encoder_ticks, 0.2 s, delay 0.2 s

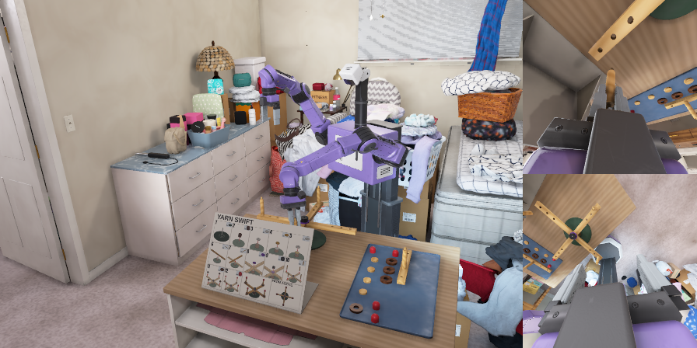R joints 153 9 43 54 28 -139 83, 497 -132 1338, 0 0 -100, 0 -100 0, 94. L joints 122 14 29 63 -26 -82 -61, 649 259 997, 8 24 -97, -94 34 0, 17. Torso joints 752. Base. Camera 1498 1486 1770, -47 -81 -34, -85 52 -6
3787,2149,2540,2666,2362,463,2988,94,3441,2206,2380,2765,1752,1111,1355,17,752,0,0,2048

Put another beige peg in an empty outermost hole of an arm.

3789,2149,2541,2668,2363,464,2989,94,3395,2152,2412,2706,1747,1120,1297,7,752,0,0,2048
